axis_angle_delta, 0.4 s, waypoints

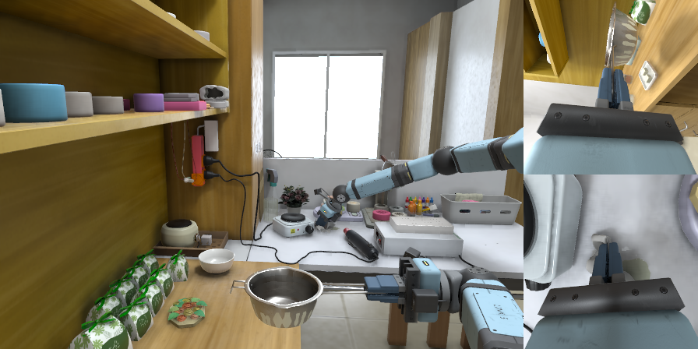R 614 -823 17, 47 -27 -84, -51 -86 0, 2. L 511 83 214, 100 9 -3, -3 0 -100, 4. Camera 595 695 535, 17 -96 -20, -98 -18 0

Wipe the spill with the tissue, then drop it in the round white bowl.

right position: -5.2 -0.4 -0.2; rotation: -0.72 -0.44 -0.54 0.3; gripper: 0.0
left position: 0.0 0.0 0.1; rotation: 0.24 -0.97 0.10 0.4; gripper: 0.0
